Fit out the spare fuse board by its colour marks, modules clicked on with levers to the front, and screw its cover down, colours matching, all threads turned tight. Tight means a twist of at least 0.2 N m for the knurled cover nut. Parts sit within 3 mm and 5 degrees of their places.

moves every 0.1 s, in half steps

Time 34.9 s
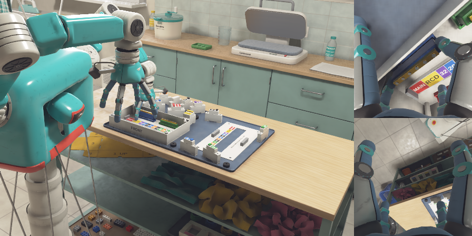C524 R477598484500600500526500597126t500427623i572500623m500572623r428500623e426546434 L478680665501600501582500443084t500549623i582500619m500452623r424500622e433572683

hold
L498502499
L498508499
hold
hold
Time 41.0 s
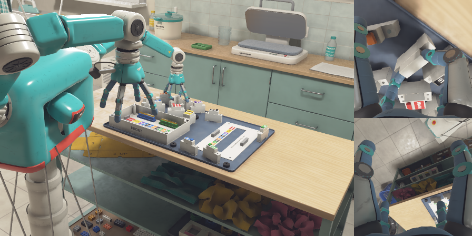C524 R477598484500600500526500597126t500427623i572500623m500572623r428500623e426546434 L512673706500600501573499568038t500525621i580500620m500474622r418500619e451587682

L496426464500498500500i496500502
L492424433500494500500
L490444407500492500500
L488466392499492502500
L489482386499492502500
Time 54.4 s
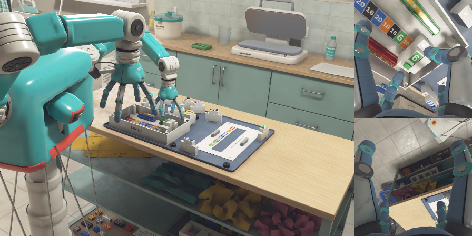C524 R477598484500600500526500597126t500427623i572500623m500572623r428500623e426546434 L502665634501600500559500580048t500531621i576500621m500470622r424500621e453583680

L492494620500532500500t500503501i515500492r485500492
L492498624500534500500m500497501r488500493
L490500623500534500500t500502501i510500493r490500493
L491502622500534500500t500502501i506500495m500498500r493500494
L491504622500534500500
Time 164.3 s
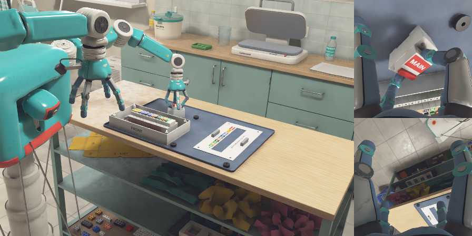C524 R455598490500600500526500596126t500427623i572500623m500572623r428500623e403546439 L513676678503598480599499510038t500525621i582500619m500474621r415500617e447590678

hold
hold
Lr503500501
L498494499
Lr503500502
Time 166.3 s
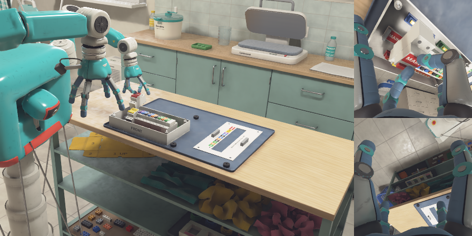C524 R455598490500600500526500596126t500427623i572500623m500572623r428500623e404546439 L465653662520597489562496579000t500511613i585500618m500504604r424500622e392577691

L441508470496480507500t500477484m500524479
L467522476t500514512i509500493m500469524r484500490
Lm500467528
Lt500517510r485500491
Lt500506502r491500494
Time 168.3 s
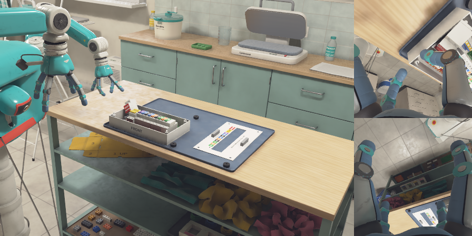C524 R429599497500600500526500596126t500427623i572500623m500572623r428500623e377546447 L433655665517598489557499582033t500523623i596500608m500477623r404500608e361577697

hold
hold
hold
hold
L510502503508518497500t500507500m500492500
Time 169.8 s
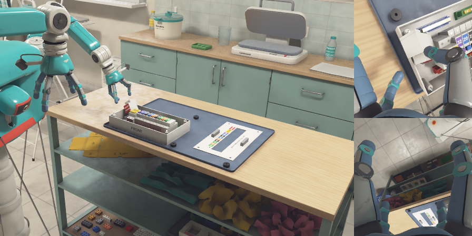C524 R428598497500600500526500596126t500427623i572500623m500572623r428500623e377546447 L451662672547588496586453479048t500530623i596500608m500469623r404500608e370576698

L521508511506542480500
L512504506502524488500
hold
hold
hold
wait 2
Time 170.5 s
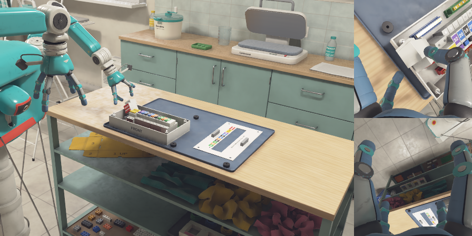C524 R429598497500600500526500596126t500427623i572500623m500572623r428500623e377546447 L453663673552585490578448466048t500530623i596500608m500469623r404500608e370575698

hold
L498498499
hold
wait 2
L505508498
L509518496
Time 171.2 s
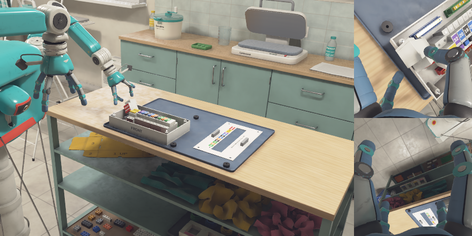C524 R428598497500600500526500596126t500427623i572500623m500572623r428500623e377546447 L454664673552585490578448466048t500530623i596500608m500469623r404500608e371575698

L512522495
L510522494
L509516496
L507510499
L504506500
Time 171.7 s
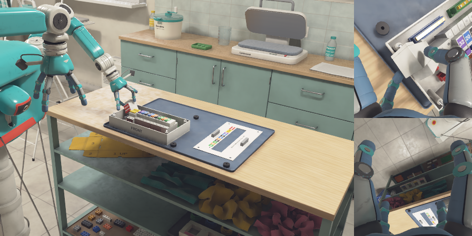C524 R429598497500600500526500596126t500427623i572500623m500572623r428500623e377546447 L457670672552585490578448466048t500530623i596500608m500469623r404500608e378577698

hold
hold
Lt500496500m500505500
Lt500489500m500512500
Lt500489500m500512500
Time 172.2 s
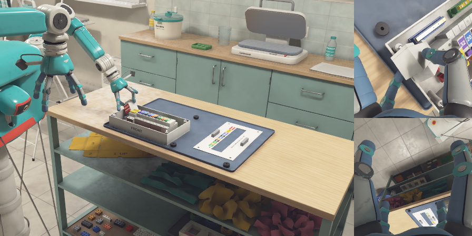C524 R429598497500600500526500596126t500427623i572500623m500572623r428500623e377546447 L457670672552585490578448466036t500524623i596500608m500475624r404500608e378577698

Lt500494498i499500501m500511496r501500501
Lt500485493i497500503m500523488r503500503
Lt500476485i495500504m500535476r505500505
Lt500473484i495500504m500535476r507500505
L497496501i495500504m500535476r507500505
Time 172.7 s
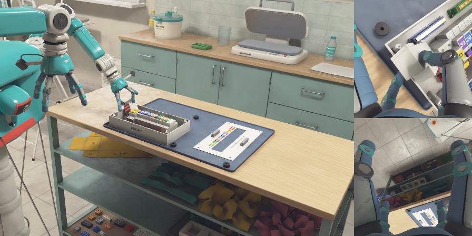C524 R429598497500600500526500596126t500427623i572500623m500572623r428500623e377546447 L457670672552585490578448466029t500521622i592500612m500479622r411500614e378577698

Li495500504r505500504
Li495500504r502500502
Li494500504
L497496501i494500504
L497488501i494500503r501500500
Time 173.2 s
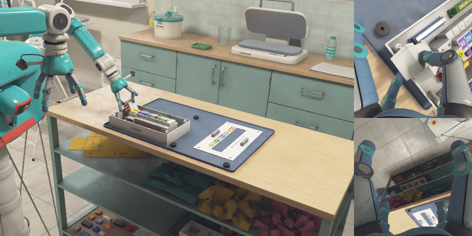C524 R429598497500600500526500596126t500427623i572500623m500572623r428500623e377546447 L457670672552585490578448466029t500521622i584500617m500479622r415500617e378577698

L496478500i494500503r501500501
L496470500i494500503r502500501
L496462498498502499500i494500503r504500502
L498446499r502500501
L500434500500500500500r502500501
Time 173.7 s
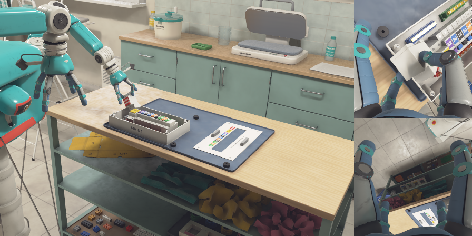C524 R429598497500600500526500596126t500427623i572500623m500572623r428500623e377546447 L456660672552585489578447466029t500521622i576500621m500479622r419500619e372575698

L507434504500498504500r503500501e474498498
L517444511499496511500
L538466527496490525500
L556484536495484540500r504500502
L566494539491484547500
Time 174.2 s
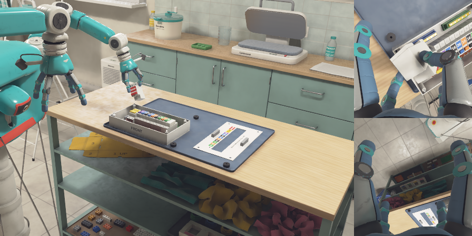C524 R429598497500600500526500596126t500427623i572500623m500572623r428500623e377546447 L466651678532594491591467475029t500521622i576500622m500479622r423500621e378575698

L567496539489484546500
L561496538489482544500
L559496538489484539500
L550502533489486535500
L542510528490486533500
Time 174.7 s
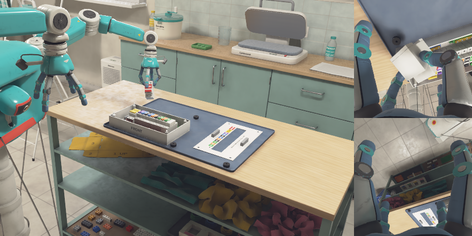C524 R429598497500600500526500596126t500427623i572500623m500572623r428500623e377546447 L480652687498598482599500489029t500521622i576500622m500479622r425500622e410582690

L532520526491488527500
L522538518495494513500
L513556514
L505556507
L500546504
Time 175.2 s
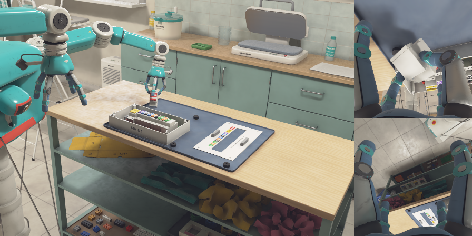C524 R429598497500600500526500596126t500427623i572500623m500572623r428500623e377546447 L485666690487596477599512494029t500521622i576500622m500479622r425500622e425593682

L499524502
hold
hold
hold
hold
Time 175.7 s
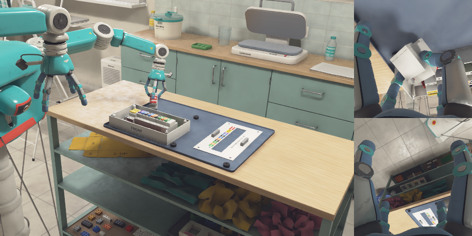C524 R429598497500600500526500596126t500427623i572500623m500572623r428500623e377546447 L485668691487597477599512494029t500521622i576500622m500479622r425500622e426595682

L498506504491496500500
L497516505483494498500
L497518505485496499500
L498512504491498500500
L497506501496500500500
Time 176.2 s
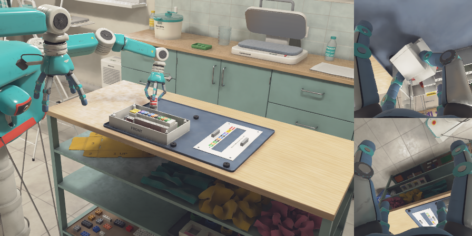C524 R429598497500600500526500596126t500427623i572500623m500572623r428500623e377546447 L485672691489594467599511496029t500521622i576500622m500479622r425500622e427601680

L497500505
L497500510501502498500
L498502512504504497500
L498506517504504497500
L499508520504504497500
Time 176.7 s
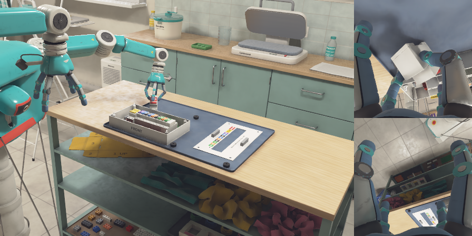C524 R429598497500600500526500596126t500427623i572500623m500572623r428500623e377546447 L485674695489594469599509494029t500521622i576500622m500479622r425500622e428603680

L499512520504504497500
L500514518504504497500
L498516517505504496500
L499518515505504496500
L498518512505504496500
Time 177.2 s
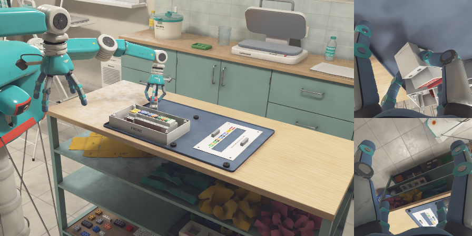C524 R429598497500600500526500596126t500427623i572500623m500572623r428500623e377546447 L485678700492596472599506491029t500521622i576500622m500479622r425500622e430607678

L499516511505504496500
L498514508504504497500
L500512504504502497500
L499510502t500474484m500534478
L499506502
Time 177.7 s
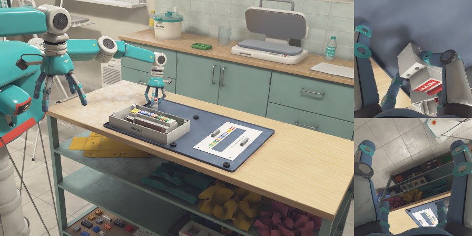C524 R429598497500600500526500596126t500427623i572500623m500572623r428500623e377546447 L485681702494597475599504489029t500521622i576500622m500479622r425500622e429609678

L499504502501502498500
Lt500480489m500528485
Lt500493497m500510496
L498498499502500501500t500501500m500499500
Lt500502500m500498500
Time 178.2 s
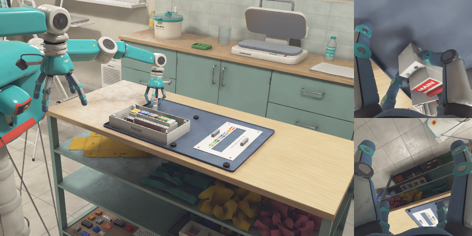C524 R429598497500600500526500596126t500427623i572500623m500572623r428500623e377546447 L485682702493597476599504488033t500523622i576500622m500477623r425500622e429610678

Lt500503500m500497500
Lt500504500m500497500
Lt500507500i510500495m500494500r490500494
Lt500505500i512500494r484500491
Li512500493r483500490
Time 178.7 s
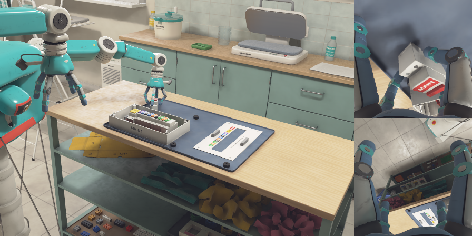C524 R429598497500600500526500596126t500427623i572500623m500572623r428500623e377546447 L485682702493597476599504488045t500530622i585500617m500471623r414500617e429609678

Lt500501501i510500493r488500491
Li507500495m500499500r494500495
Li508500494r497500497
Lr496500496
Li503500497
hold
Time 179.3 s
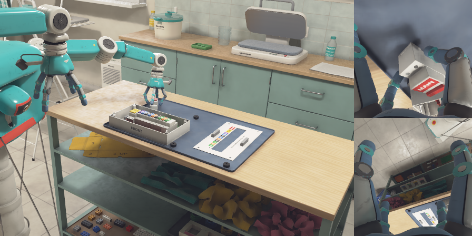C524 R429598497500600500526500596126t500427623i572500623m500572623r428500623e377546447 L485682702494597476599504488047t500530623i595500610m500470623r408500612e429609678

L498492499i502500498
L498468499i502500498
L496442498500498500500t500504500i502500498m500496500
Re502500501 L490440484501490498500t500505500m500495500e465424533
L484450469502480496500
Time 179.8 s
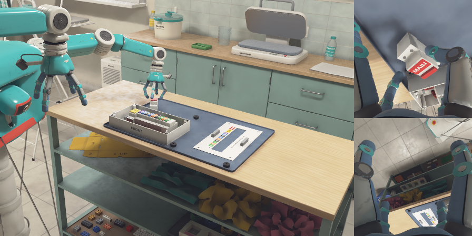C524 R429598497500600500526500596126t500427623i572500623m500572623r428500623e377546447 L485674701494597476599504490051t500532623i593500611m500468623r408500612e425599683

L479456462502476496500i502500498
L479462453502472496500
L474478437503464495500
L469490421505456494500i502500498
L465494412507450495500i504500496
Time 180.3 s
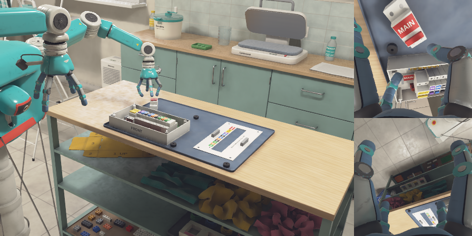C524 R429598497500600500526500596126t500427623i572500623m500572623r428500623e377546447 L480665687505598480598499518057t500535623i592500612m500465623r408500612e409583691

L464496409507446495500
L464498409507444495500
L465498407506444497500
L465498407508444497500
L467498415508450497500
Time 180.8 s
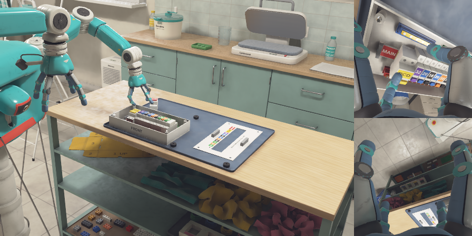C524 R428598497500600500526500596126t500427623i572500623m500572623r428500623e377546447 L470665660518598495574490567057t500535623i592500612m500465623r408500612e403580693

L473498430507458499500
L482498452504468500500
L491498478
L497498494500496500500
hold
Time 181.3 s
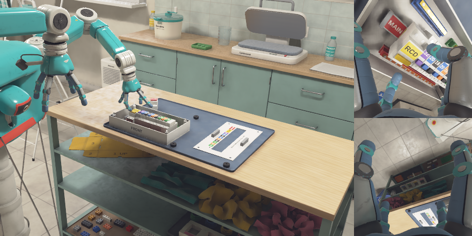C524 R429598497500600500526500596126t500427623i572500623m500572623r428500623e377546447 L466665649519598503556486581057t500535623i592500612m500465623r408500612e407580691

hold
L500514500
L500530500t500499500
L499534502502500501500t500493498i503500497m500509498r496500497
L499528502t500497500i504500496m500502500r496500496e514504494
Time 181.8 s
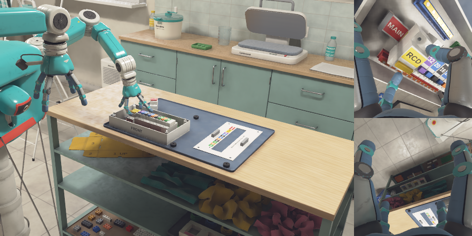C524 R429598497500600500526500596126t500427623i572500623m500572623r428500623e377546447 L466671649518598504557486581051t500532623i592500612m500468622r407500611e410582691

L500514500t500491498i503500497m500512497r497500498e510498494
Lt500502501i502500498m500498501r498500498
hold
Lt500495499i504500496m500507499
Lt500476490i503500497m500532485r503500503
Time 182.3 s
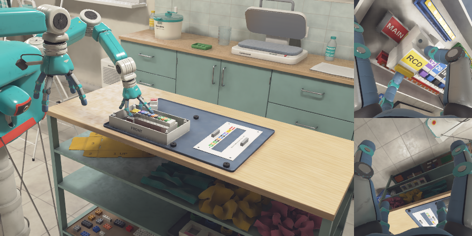C524 R429598497500600500526500596126t500427623i572500623m500572623r428500623e377546447 L466672649519598504557486581043t500528623i591500613m500472622r404500609e411582690

Lt500463478i501500499m500547466r505500504
Lt500494498i505500496m500510497r501500500
Lt500479490i503500497m500530484r501500501
Lt500467478i501500499m500544464r505500504
Lt500463474i496500503m500547458r505500504
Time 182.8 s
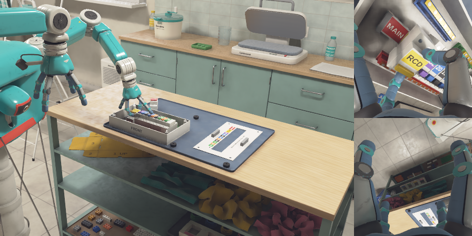C524 R429598497500600500526500596126t500427623i572500623m500572623r428500623e377546447 L466672649518598504557486581038t500526622i592500612m500474622r409500613e411582690

Li495500504
Li495500504m500547458r506500504
Li494500504r506500504
hold
L499496502r506500503
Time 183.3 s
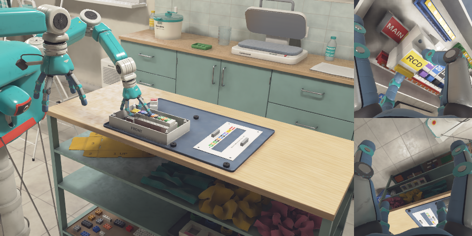C524 R429598497500600500526500596126t500427623i572500623m500572623r428500623e377546447 L466672649518598504557486581038t500525621i584500618m500474622r417500618e411582690

L500488504497500501500i496500502
L501482507494500503500i496500502r504500502
L507484513486500509500i496500502r505500502
L511490517481500515500i496500502
L507500513
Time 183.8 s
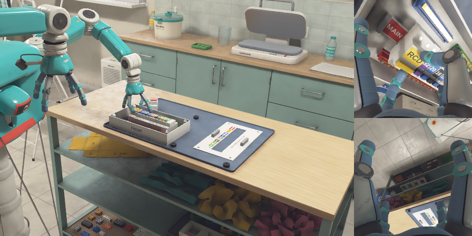C524 R428598497500600500526500596126t500427623i572500623m500572623r428500623e377546447 L468670651512599495557498582032t500522620i580500620m500477622r423500621e409581691

L503512504496500503500t500468476i496500502m500544459r502500501
L501520503
L501526503
L501532503
L499534502
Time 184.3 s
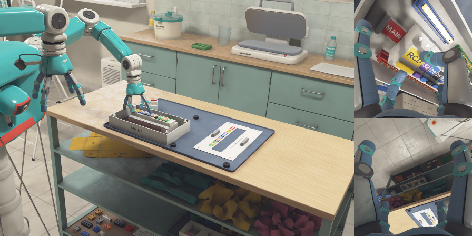C524 R428598497500600500526500596126t500427623i572500623m500572623r428500623e377546447 L468671652512599492557500582032t500522620i576500622m500477621r425500622e410582691

hold
L501534503
L501534503
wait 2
L501522503
L501514503t500468477m500544461
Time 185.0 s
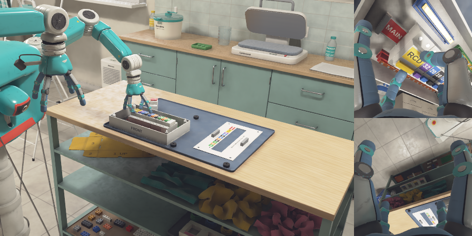C524 R428598497500600500526500596126t500427623i572500623m500572623r428500623e377546447 L468671652511599492557500582032t500522620i576500622m500477621r425500622e410582691

L501506503501500503500t500476486i505500497m500536475r494500497
L499498502t500495498i512500493m500513494r488500494
L500496500t500510503i519500487m500492502r482500489
L501492503t500513503i516500489m500488502
L506478514499494497500t500515504m500486502r490500492
